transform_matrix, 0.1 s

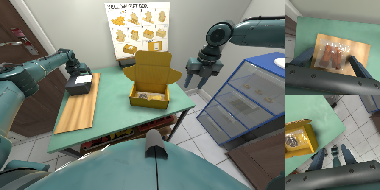R 463 -192 924, 0 0 -100, -3 -100 0, 50. L 653 510 787, 33 16 -93, 30 -95 -6, 106. Base. Head 6 47. Camera 109 8 1215, 68 7 -73, 10 -100 0
right matrix: 0.999 -0.032 -0.001 0.463 -0.032 -0.999 0.005 -0.192 -0.001 -0.005 -1.000 0.924; gripper: 0.050
left matrix: 0.895 0.299 0.332 0.653 0.259 -0.953 0.159 0.510 0.364 -0.056 -0.930 0.787; gripper: 0.106
base: 0.000 0.000 0.000
head: 0.100 0.822

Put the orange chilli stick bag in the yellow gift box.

right matrix: 0.999 -0.032 -0.001 0.463 -0.032 -0.999 0.005 -0.192 -0.001 -0.005 -1.000 0.923
left matrix: 0.894 0.299 0.332 0.653 0.260 -0.953 0.159 0.510 0.364 -0.056 -0.930 0.783
